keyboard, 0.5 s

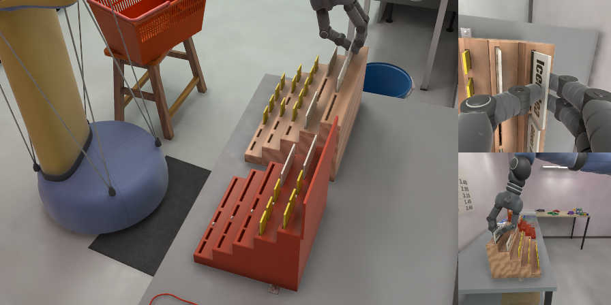R 265 833 1259, 36 93 -13, 87 -38 -33, 0, tips 0 -2 172, 15 18 180, -15 18 180. Base. Camera 1054, -3 69 72, 100 4 0

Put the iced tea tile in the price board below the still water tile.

> a36 r39 s22
